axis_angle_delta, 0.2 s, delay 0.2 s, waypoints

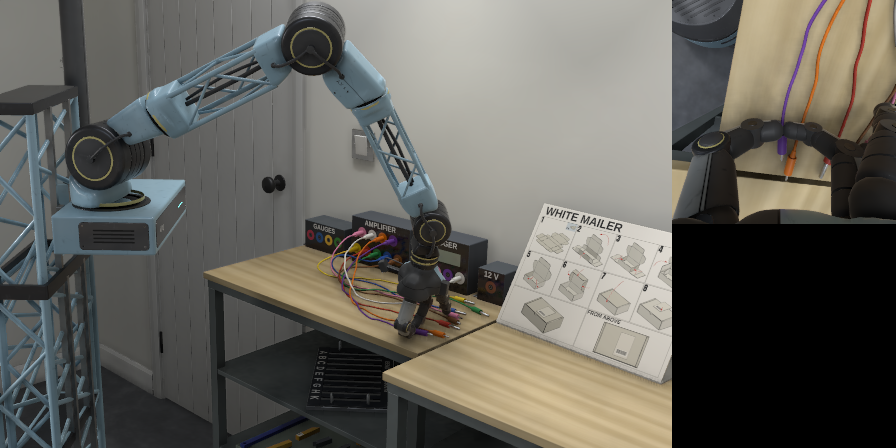R 707 59 7, -9 22 -97, 50 85 15, 0, tips 0 -13 157, 30 117 163, 0 8 159, -30 118 162. Base. Camera 548 -1797 757, -1 97 -26, 100 1 1

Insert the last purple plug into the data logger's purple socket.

position: 0.0 2.0 5.0; rotation: -0.10 0.06 0.99 8.4; thumb: 0.0 0.3 -0.1; index: 0.0 -0.3 0.2; middle: 0.0 -0.6 -0.3; ring: 0.0 -0.3 0.2
base: 0.0 0.0 0.0
